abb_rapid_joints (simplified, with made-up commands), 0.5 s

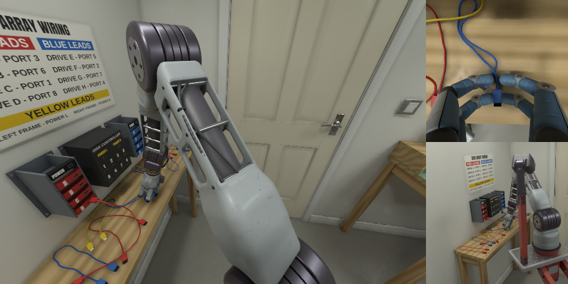R joints 1 39 114 47 18 2, 840 44 845, 24 22 -95, 67 -74 0, 8, tips 19 -12 131, 18 12 131, -18 14 132, -18 -13 132. Torso joints 419. Base. Camera 277 132 1414, 65 -56 -51, -65 -76 0
MoveAbsJ [1.3,39.3,114.4,47.4,17.9,2.3], v10, fine, tool0;
g_MoveTo 7.7;
Set_thumb [18.8,-11.9,130.7];
Set_index [18.4,11.8,130.6];
Set_middle [-18.4,13.8,131.7];
Set_ring [-18.4,-13.2,131.6];
Set_torso [418.9];
Set_base [0.0,0.0,0.0];

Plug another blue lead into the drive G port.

MoveAbsJ [-0.2,43.0,107.6,12.3,24.4,35.5], v300, fine, tool0;
g_MoveTo 7.5;
Set_thumb [18.8,-11.8,130.7];
Set_index [18.4,11.8,131.0];
Set_middle [-18.4,8.3,128.7];
Set_ring [-18.4,-8.8,128.6];
Set_base [-0.2,-0.1,0.0];
